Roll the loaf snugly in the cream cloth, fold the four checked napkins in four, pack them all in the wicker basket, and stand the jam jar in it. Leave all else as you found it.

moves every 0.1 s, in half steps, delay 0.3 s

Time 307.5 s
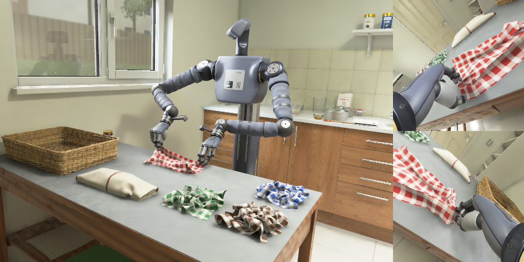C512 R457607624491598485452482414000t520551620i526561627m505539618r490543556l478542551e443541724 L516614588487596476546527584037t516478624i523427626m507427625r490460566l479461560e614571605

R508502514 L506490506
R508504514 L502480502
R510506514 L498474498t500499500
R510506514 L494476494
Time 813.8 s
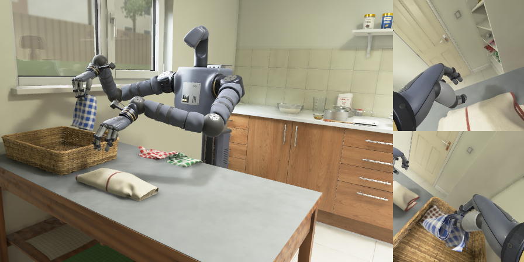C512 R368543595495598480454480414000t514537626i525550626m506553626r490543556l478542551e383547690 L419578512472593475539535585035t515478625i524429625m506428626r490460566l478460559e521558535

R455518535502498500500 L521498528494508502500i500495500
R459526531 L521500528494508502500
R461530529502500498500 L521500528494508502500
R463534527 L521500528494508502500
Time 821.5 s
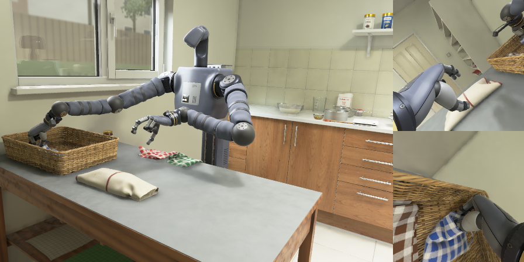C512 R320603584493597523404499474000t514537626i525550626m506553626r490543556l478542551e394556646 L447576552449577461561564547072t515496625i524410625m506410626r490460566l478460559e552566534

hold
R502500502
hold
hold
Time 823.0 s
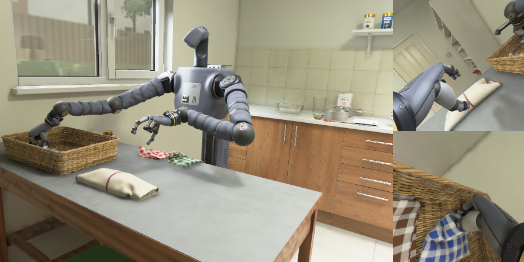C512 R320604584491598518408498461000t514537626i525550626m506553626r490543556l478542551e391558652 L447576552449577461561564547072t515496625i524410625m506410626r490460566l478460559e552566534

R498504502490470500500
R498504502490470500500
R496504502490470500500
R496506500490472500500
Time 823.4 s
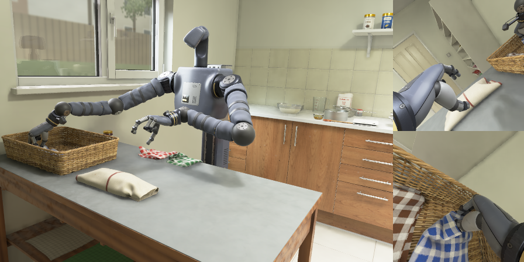C512 R319605584487599508419494442000t514537626i525550626m506553626r490543556l478542551e390561661 L447576552449577461561564547072t515496625i524410625m506410626r490460566l478460559e552566534

R494508500490474500500
R496510500490474498500
R496510500490472498500
R496510498490472500500
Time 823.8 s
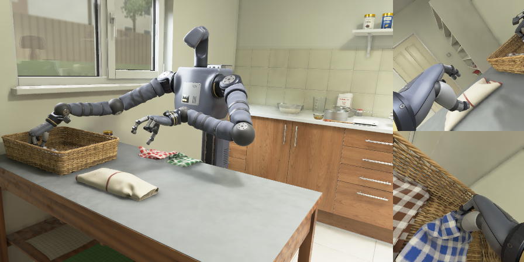C512 R318606584486599498433489426000t514537626i525550626m506553626r490543556l478542551e389562666 L447576552449577461561564547072t515496625i524410625m506410626r490460566l478460559e552566534

R494508498490474500500
R494510498490474500500
R496510500490478500500
R498508498492482500500
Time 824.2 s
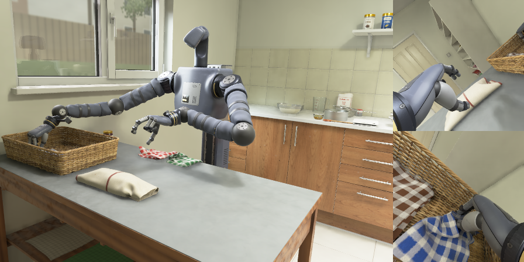C512 R317608583489599488449484415000t514537626i525550626m506553626r490543556l478542551e389562666 L447576552449577461561564547072t515496625i524410625m506410626r490460566l478460559e552566534

R498504498496490500500
R500500500500496500500
hold
hold
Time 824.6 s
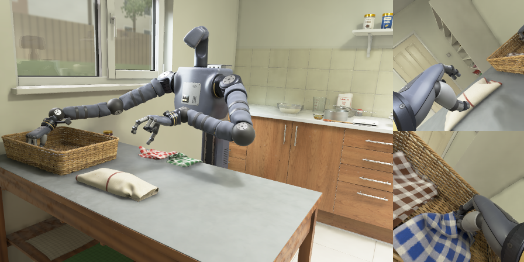C512 R316610582491597479464477410000t514537626i525550626m506553626r490543556l478542551e390561662 L447576552449577461561564547072t515496625i524410625m506410626r490460566l478460559e552566534

hold
hold
Rt505538481i494483492m499484490r500499501l500500501
Rt503517492i498498498m500497495r500499502l501498503
Rt501496498i500512500m501510499r500498505l501497505
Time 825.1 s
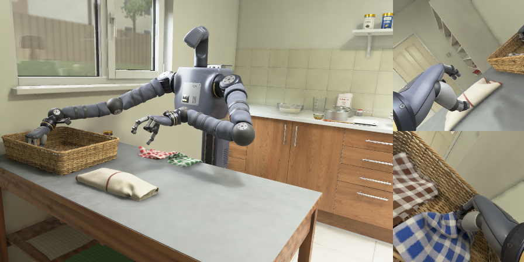C512 R316610582492597479465477409000t514537626i525550626m506553626r490543556l478542551e390560661 L447576552449577461561564547072t515496625i524410625m506410626r490460566l478460559e552566534

Rt501490499i500515500m501513500r500498508l500499504
Rt501486500i499515499m500513501l500499503
Rt500491500i499508499m500506500r500499504
Rt500497500i500502500m500501500r500500502l500500502
Rt500501500l501500502
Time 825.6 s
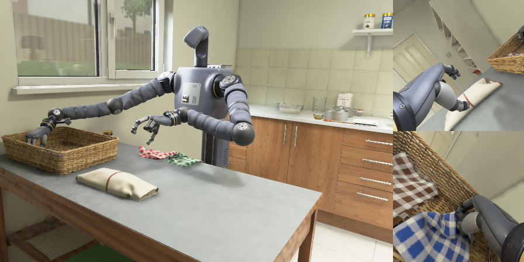C512 R316610582492597479465478409010t515535624i524560626m507561625r490541561l479539555e390560661 L447576552449577461561564547072t515496625i524410625m506410626r490460566l478460559e552566534

Ri500501500l501500503
Rt501505499i500499499m500498499l501500501
Rt501509498i499497499m500496498r500500497l500501498
R500500500t501509498l501500497
Rt500507498i500497499m500497499r500500497l501500497
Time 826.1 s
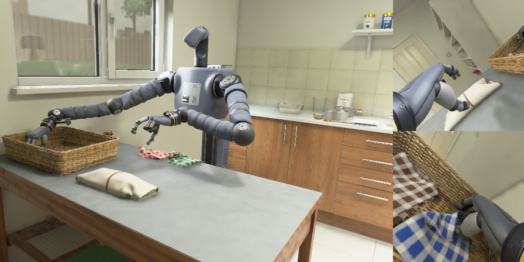C512 R316610582492597479465478409025t515527624i524567625m506567625r490540566l479539559e390560661 L447576552449577461561564547072t515496625i524410625m506410626r490460566l478460559e552566534

Rt500503500i500499500r500500497l501500498
Rt500500501r500500497l500500498
Rt500497501i500501501m500501501r500500497l500500498
Rt500497501r500501498l500501498
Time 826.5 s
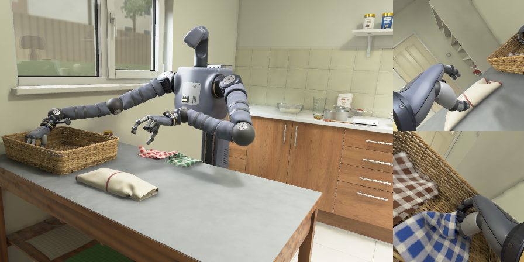C512 R316610582492597479465478409012t516536622i523564624m506563624r490540563l479539556e390560661 L447576552449577461561564547072t515496625i524410625m506410626r490460566l478460559e552566534

Rl500501499
Rt500498501r499501501l500501501
Rr499500502l500500502
Rt500498500r500500503l500499503
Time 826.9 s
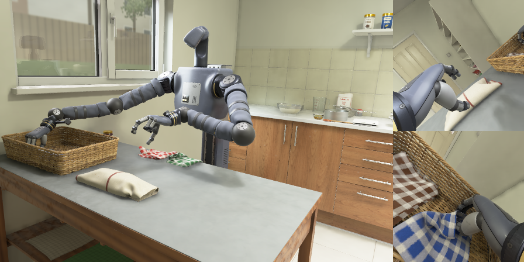C512 R316610582492597479465477409013t516535623i523565625m506563624r491540559l479540554e390560661 L447576552449577461561564547072t515496625i524410625m506410626r490460566l478460559e552566534

Rt500499500
R502500498t500499500r500500502
R506498496498500500500t500498501m500501501r500500502l500500502
R508498494t500497501m500502501r500500502
R508498496496500502500t500496501r500500502l500500502
R510498494r500500502
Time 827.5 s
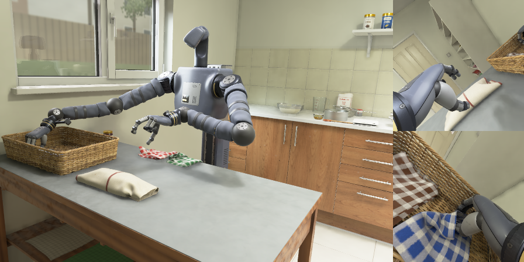C512 R316610582492597479465477409016t515532624i523565625m506563624r490541563l479539556e390560661 L447576552449577461561564547072t515496625i524410625m506410626r490460566l478460559e552566534

R510498494496498500500m500501500
R510498494496498500500l501500501
R510500494496500502500
R508498494
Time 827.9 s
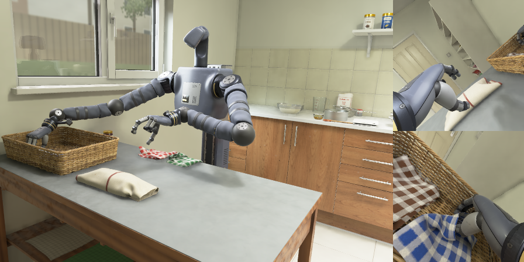C512 R318610581491597477465475410021t515529625i523565625m506565625r490541565l478539559e390562663 L447576552449577461561564547072t515496625i524410625m506410626r490460566l478460559e552566534

R508498496498500500500
R510498494496500500500
R510498494496500502500
R508496492496500502500
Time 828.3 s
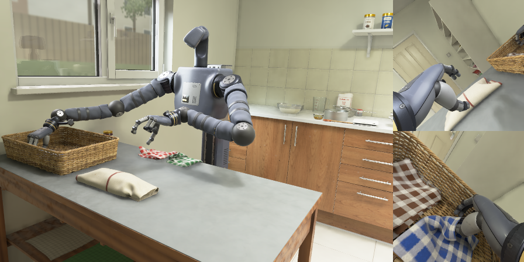C512 R320609579490596474466473410022t515528625i523565625m507565625r490541566l479539560e391564665 L447576552449577461561564547072t515496625i524410625m506410626r490460566l478460559e552566534

R508496494
R510496492496500500500
R508496494
R508496492496500502500
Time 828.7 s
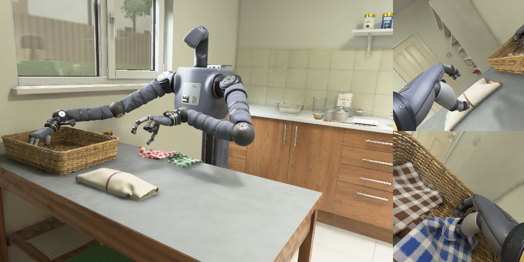C512 R322609578489595472466470411022t515528625i523565625m507565625r490541566l479539560e392566666 L447576552449577461561564547072t515496625i524410625m506410626r490460566l478460559e552566534

R508496492496502502500
R508496494496502502500
R508496494
R508496494496500500500
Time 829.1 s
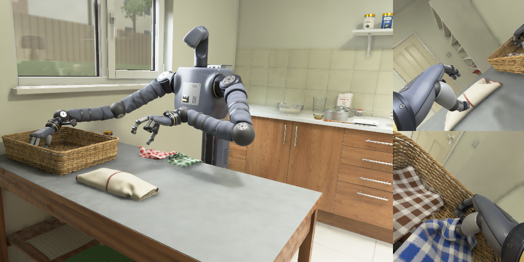C512 R324608576489595470467468411022t515528625i523565625m507565625r490541566l479539560e392567667 L447576552449577461561564547072t515496625i524410625m506410626r490460566l478460559e552566534

R510496492496500500500
R508496492496500502500
R508494494
R508494494498502500500
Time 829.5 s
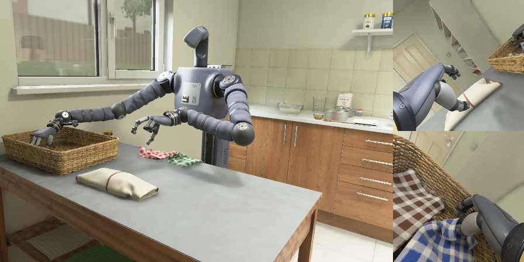C512 R325607575488594467466465413022t515528625i523565625m507565625r490541566l479539560e393568668 L447576552449577461561564547072t515496625i524410625m506410626r490460566l478460559e552566534

R508494494498502500500e498498508
R508494494
R508492494496500502500
R508494494
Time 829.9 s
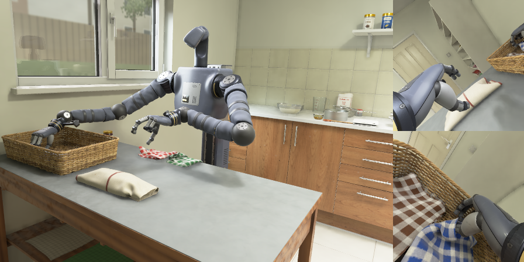C512 R327606573487593465466463414022t515528625i523565625m507565625r490541566l479539560e393569669 L447576552449577461561564547072t515496625i524410625m506410626r490460566l478460559e552566534

R508492496
R508492494498500500500
R508494496
R508492494498502500500
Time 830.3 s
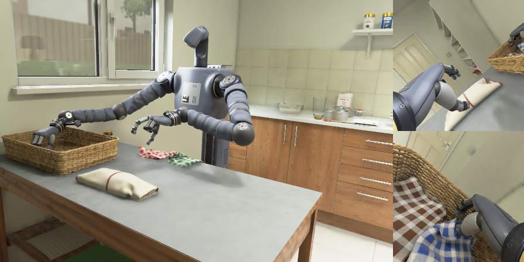C512 R329605571486592464466461414022t515528625i523565625m507565625r490541566l479539560e393569670 L447576552449577461561564547072t515496625i524410625m506410626r490460566l478460559e552566534

R506492494
R508494494498500502500
R508494494498500502500
R506494496
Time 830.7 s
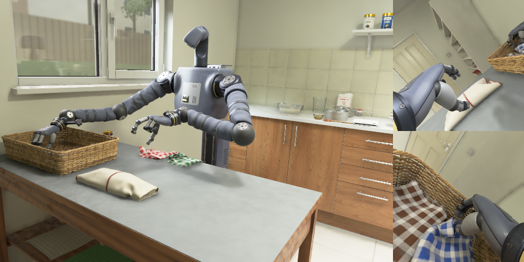C512 R330603570485592463465460415022t515528625i523565625m507565625r490541566l479539560e393570671 L447576552449577461561564547072t515496625i524410625m506410626r490460566l478460559e552566534

R506492498
R506490498498500500500
R508490498498502500500
R506490498
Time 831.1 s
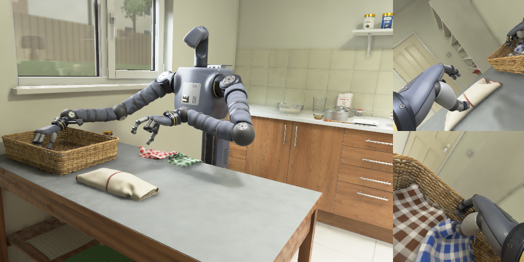C512 R331602569484591462465459416022t515528625i523565625m507565625r490541566l479539560e394570671 L447576552449577461561564547072t515496625i524410625m506410626r490460566l478460559e552566534

R506490496
R506490496
R506490498
R506490500500502500500
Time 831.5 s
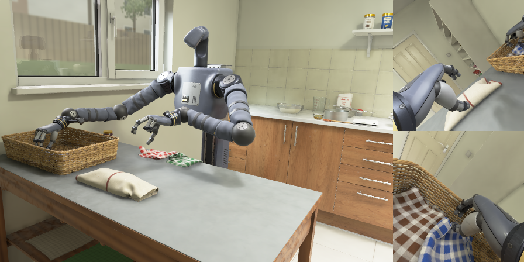C512 R333600568484591461465458416022t515528625i523565625m507565625r490541566l479539560e394570672 L447576552449577461561564547072t515496625i524410625m506410626r490460566l478460559e552566534

R506488500
R506488500
R506488498
R504490498500502500500
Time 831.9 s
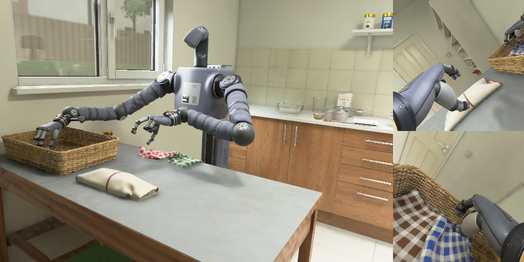C512 R334598568484591461465458416022t515528625i523565625m507565625r490541566l479539560e393570673 L447576552449577461561564547072t515496625i524410625m506410626r490460566l478460559e552566534

R504490500
R506490500
R506490500
R506490500
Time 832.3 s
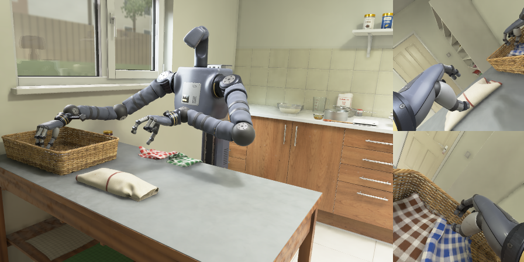C512 R335595568483591461463458417022t515528625i523565625m507565625r490541566l479539560e393570673 L447576552449577461561564547072t515496625i524410625m506410626r490460566l478460559e552566534

R506490500500502500500
R504490498
R504490498
R504492500
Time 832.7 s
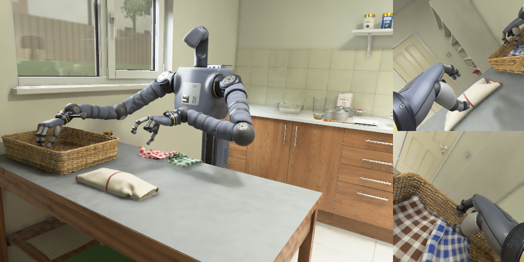C512 R336593568483591461463458417022t515528625i523565625m507565625r490541566l479539560e393570674 L447576552449577461561564547072t515496625i524410625m506410626r490460566l478460559e552566534

hold
hold
hold
R510486500500502500500t500496499i501504500m500504500
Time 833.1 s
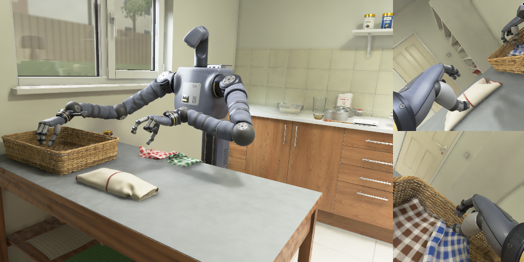C512 R337591567483591462462458417022t515528625i523565625m507565625r490541566l479539560e393570674 L447576552449577461561564547072t515496625i524410625m506410626r490460566l478460559e552566534

R522470502500504500500
R536454505502508500500t500497500
R546444507502510500500t500496500i500504500m500504500
R554444509502510500500t500495500i500506500m500505500
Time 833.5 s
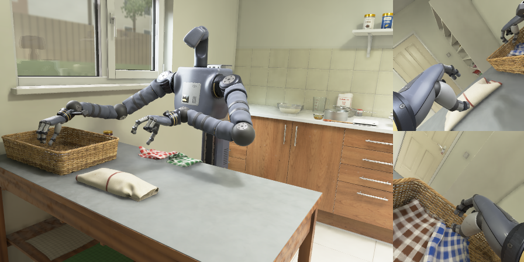C512 R339589567483591462462458418026t515526624i524567625m507568625r490541566l479539560e393570674 L447576552449577461561564547072t515496625i524410625m506410626r490460566l478460559e552566534

R560452513502510500500
R568462514500510498500
R572470516500508498500
R560476513500506500500
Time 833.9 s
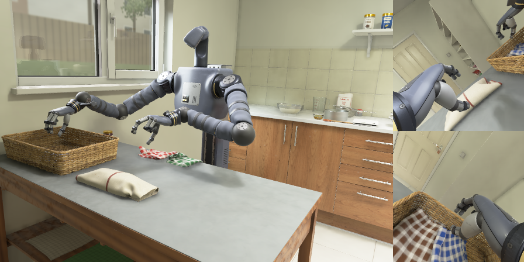C512 R349578569480591464456459420037t515521624i524573625m507573625r490541566l479539560e393570677 L447576552449577461561564547072t515496625i524410625m506410626r490460566l478460559e552566534

R542484509500504500500
R522492504
R508498502
hold
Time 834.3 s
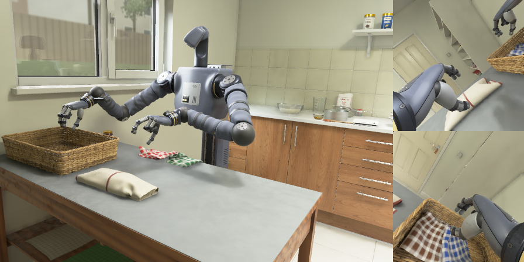C512 R362572572478591465451458423039t515520624i524575625m507574625r490541566l479539560e395573680 L447576552449577461561564547072t515496625i524410625m506410626r490460566l478460559e552566534

R500500500
R498500500502502500500t500504500i500497500m500496500
R488504506502508500500t500512500i500489500m500488500
R476508513504514498500i500489500
R460512521506522496500t500504500i500494500m500494500
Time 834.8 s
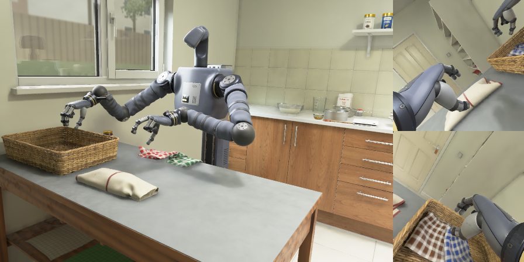C512 R364571573478591465451459423039t515520624i524574625m507574625r490541566l479539560e395573680 L447576552449577461561564547072t515496625i524410625m506410626r490460566l478460559e552566534

R451514527508528494500t500503500i500496500m500497500
R445516529510532496500t501505498i499498499m500496498l500500499
R445516529510532496500t500501500i500498500m500499500l500499500
R445516529508532496500t501506499i499497500m500497499r500500499l500500499e494490490
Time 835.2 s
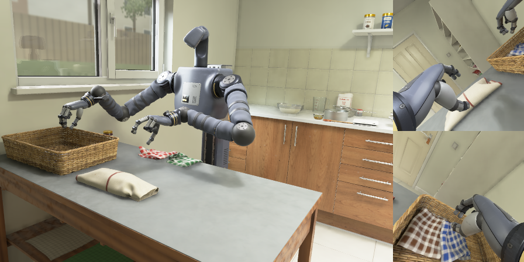C512 R359573576476592470442462428018t515530624i524564625m507563625r490541566l479539560e395573679 L447576552449577461561564547072t515496625i524410625m506410626r490460566l478460559e552566534

R445516527508532496500t501513496i499493498m499493497r500500497l500500498
R445524525508532494500t500502501i500496501m500496501r500499500l500500501
R446532519508530492500t499499502i501498501l500500501
R446542513510528492500i501499501m500501502r500500502
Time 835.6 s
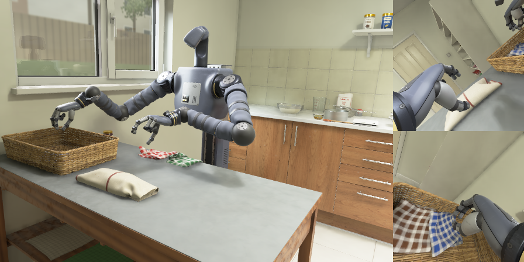C512 R345577583474595484423470443010t516535623i523561625m507560624r490541565l479539559e395572677 L447576552449577461561564547072t515496625i524410625m506410626r490460566l478460559e552566534

R444548509508526492500t501509497i499495498m500495498r500501500l500500499
R444554507508526492500t500501500i500499500m500500499r500500501l501500500
R448550507508526492500m500501500
R458542507506522492500l500500501
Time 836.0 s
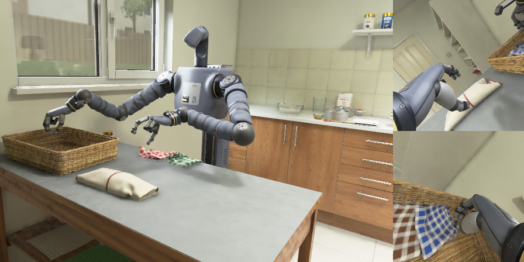C512 R334585587478597495411478460004t515537624i524557625m506556625r490540566l479539559e394571672 L447576552449577461561564547072t515496625i524410625m506410626r490460566l478460559e552566534

R470530505504516496500
R484514502502508498500
hold
hold
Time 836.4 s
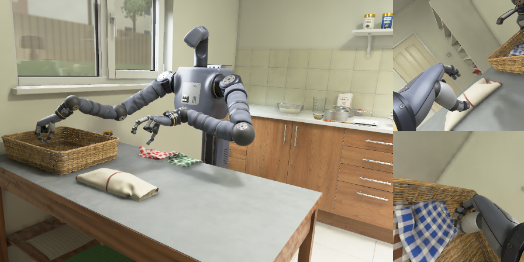C512 R324595589485599503404486475003t515538624i524556625m506556625r490540567l479539560e395569663 L447576552449577461561564547072t515496625i524410625m506410626r490460566l478460559e552566534

hold
R500508494
R500518486
R502528478
R501534472500500502500
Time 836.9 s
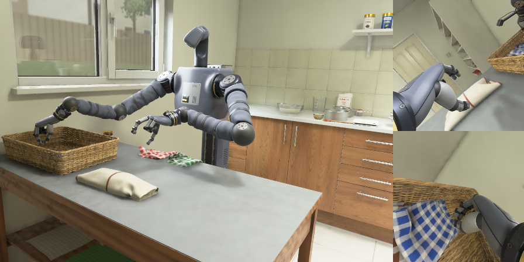C512 R322596590485599504404486477003t515538624i524556625m506556625r490540567l478539560e395569661 L447576552449577461561564547072t515496625i524410625m506410626r490460566l478460559e552566534

R501538470
R501536472
R502530478
R502522484
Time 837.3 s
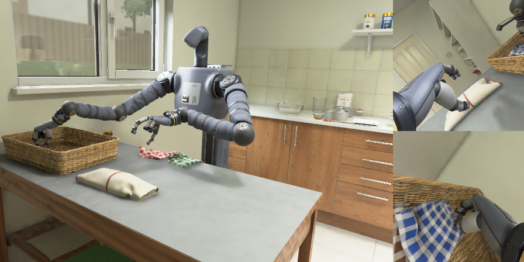C512 R322602585485599504404486477003t515538624i524556625m506556625r490540567l478539560e396569657 L447576552449577461561564547072t515496625i524410625m506410626r490460566l478460559e552566534

R502510490
hold
hold
R500500502
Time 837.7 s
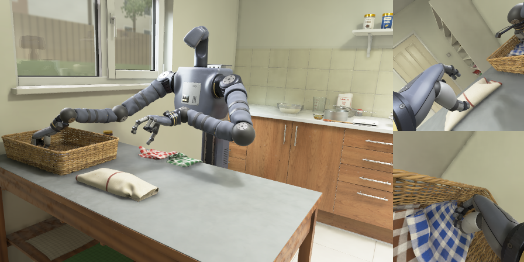C512 R323608580484599504404486477003t515538624i524556625m506556625r490540567l478539560e398569652 L447576552449577461561564547072t515496625i524410625m506410626r490460566l478460559e552566534

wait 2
R500500500
hold
R500502500
R500504500
R500506500
R500506500
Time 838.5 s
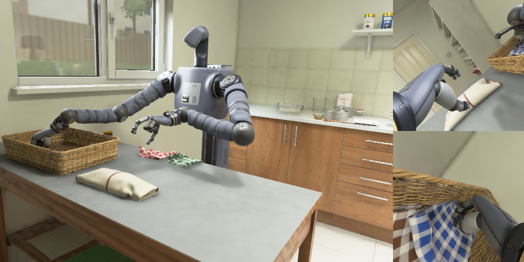C512 R323609580484599504404486477003t515538624i524556625m506556625r490540567l478539560e398569652 L447576552449577461561564547072t515496625i524410625m506410626r490460566l478460559e552566534

R500506500
R500506500
R502506500
R502506500
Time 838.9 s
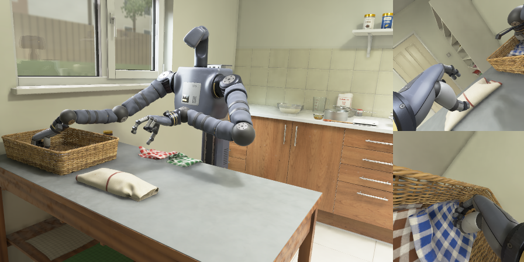C512 R323610580484599504404486477003t515538624i524556625m506556625r490540567l478539560e399569651 L447576552449577461561564547072t515496625i524410625m506410626r490460566l478460559e552566534

R500506500
R500506500
R500506500
R500506500
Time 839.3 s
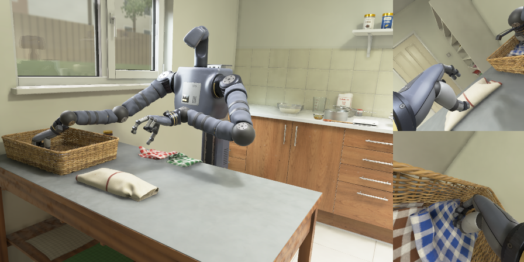C512 R323611580484599504404486477003t515538624i524556625m506556625r490540567l478539560e399570651 L447576552449577461561564547072t515496625i524410625m506410626r490460566l478460559e552566534

R500506500
R500504500498500500500
R500506502
R500508502t500499500
